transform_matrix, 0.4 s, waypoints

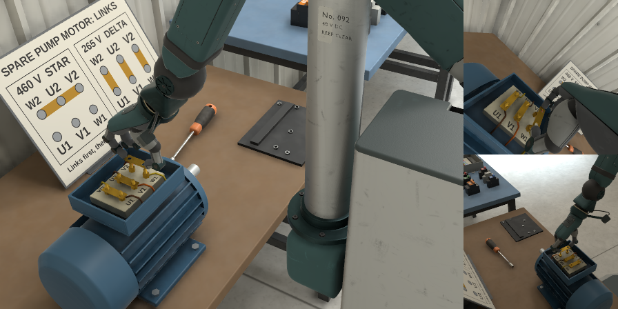R 42 579 220, 1 0 -100, -1 100 0, 26, tips 16 18 107, 17 75 108, 6 44 65. Base. Camera -487 -16 868, 62 46 -64, 55 -83 -6
matrix: -1.000 -0.012 0.005 0.042 -0.012 1.000 0.002 0.579 -0.005 0.002 -1.000 0.220; gripper: 0.026; thumb: 0.016 0.018 0.107; index: 0.017 0.075 0.108; middle: 0.006 0.044 0.065
base: 0.000 0.000 0.000

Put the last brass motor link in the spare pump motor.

matrix: -1.000 -0.005 0.009 0.042 -0.005 1.000 -0.005 0.579 -0.009 -0.005 -1.000 0.208; gripper: 0.011; thumb: 0.016 0.023 0.106; index: 0.017 0.070 0.107
